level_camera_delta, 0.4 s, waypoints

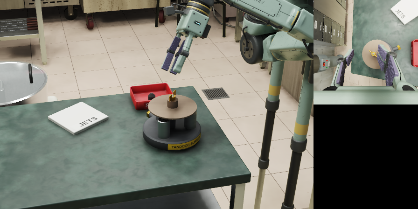R 49 588 1245, -38 80 -47, -24 41 88, 64. Base. Camera 803, 0 49 87, 100 0 0

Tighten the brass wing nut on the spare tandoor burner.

R502489502519439555500 B500500500
